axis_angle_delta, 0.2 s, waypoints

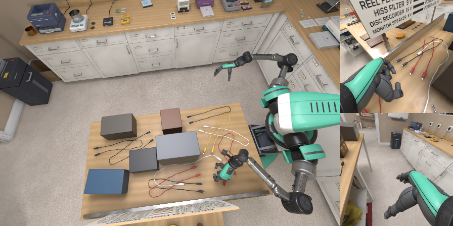R 407 -457 106, 28 39 -88, 82 -57 1, 96, tips 15 -12 123, 21 106 124, 4 106 125, -13 107 122, -28 104 102. L 639 226 89, 38 -20 -90, -42 -91 2, 15, tips 17 -26 106, 17 -68 108, 6 -43 74, -10 -40 66, -21 -39 59. Base. Camera 869 271 1110, -1 -43 -90, -99 12 -5

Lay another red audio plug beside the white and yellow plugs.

left position: 4.4 1.0 -3.0; rotation: -0.43 -0.73 0.53 2.3; index: 0.0 0.0 0.0; ring: 0.0 0.0 0.0; little: 0.0 0.0 0.0
base: 0.0 0.0 0.0
